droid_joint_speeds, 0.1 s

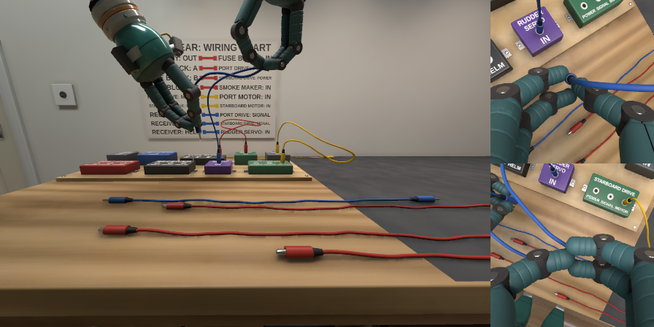R joints 147 59 -92 106 109 -72 142, 494 -28 219, 29 18 -94, 42 -91 -4, 0, tips 0 -7 130, 12 3 131, -12 3 131. L joints 108 78 -66 119 -83 60 -55, 507 99 136, 30 -47 -83, -60 -77 22, 0, tips 0 8 145, 12 -12 147, -12 -3 144. Torso joints 396. Base. Head 0 13. Camera 190 0 125, 98 0 -22, 0 -100 0

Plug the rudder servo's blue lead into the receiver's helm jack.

[-0.04, -0.25, 0.03, -0.23, 0.03, -0.05, -0.13, 1.00, 0.000, 0.000, 0.000, 0.000, 0.000, 0.000, 0.000, 0.000, 0.000, 0.17, -0.01, 0.05, -0.41, 0.18, 0.41, -0.21, 1.00, 0.000, 0.000, 0.000, 0.000, 0.000, 0.000, 0.000, 0.000, 0.000, 0.000, 0.000, 0.000, 0.00, 0.00, 0.00]
